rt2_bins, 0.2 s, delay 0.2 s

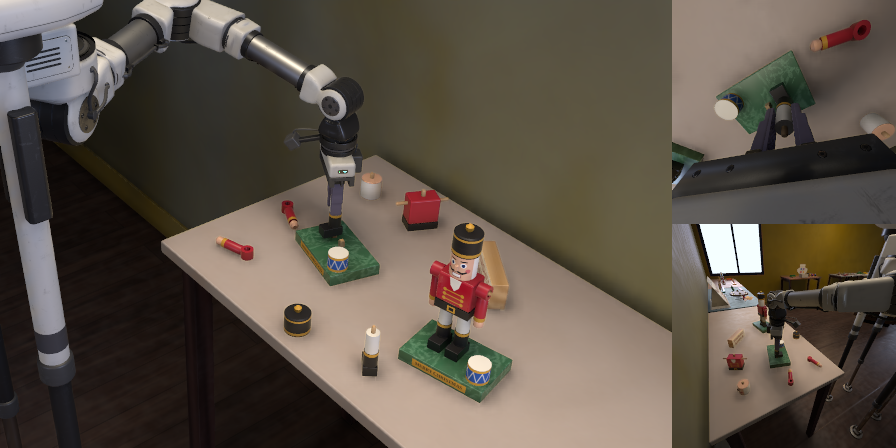R 700 -154 99, 0 -1 -100, 49 87 0, 22. Base. Camera -306 -1286 1080, 55 62 -56, 77 -64 6

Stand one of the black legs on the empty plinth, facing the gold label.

0 128 128 120 128 128 128 254 128 128 128
